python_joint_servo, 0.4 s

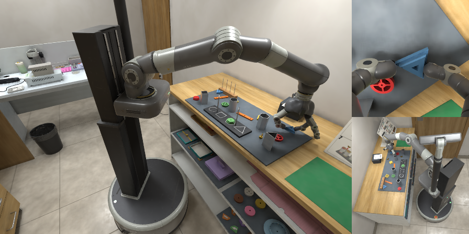R joints 6 65 28 54 -50 78 3, 787 82 44, 0 0 -100, 100 -10 0, 36, tips 0 -31 158, 30 112 167, 0 29 160, -30 110 168. Torso joints 775. Base. Camera 406 -703 605, -20 79 -58, 97 23 -2
arm.servo_j([0.104, 1.143, 0.491, 0.947, -0.878, 1.354, 0.047])
arm.gripper.move(0.036)
arm.move_thumb(0.000, -0.031, 0.158)
arm.move_index(0.030, 0.112, 0.167)
arm.move_middle(0.000, 0.029, 0.160)
arm.move_ring(-0.030, 0.110, 0.168)
torso.move(0.775)
base.move(0.000, 0.000, 0.000)

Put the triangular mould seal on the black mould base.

arm.servo_j([0.144, 0.918, 0.478, 1.197, -0.806, 1.326, 0.545])
arm.gripper.move(0.021)
arm.move_thumb(0.000, -0.025, 0.156)
arm.move_index(0.030, 0.099, 0.174)
arm.move_middle(0.000, 0.018, 0.156)
arm.move_ring(-0.030, 0.098, 0.174)
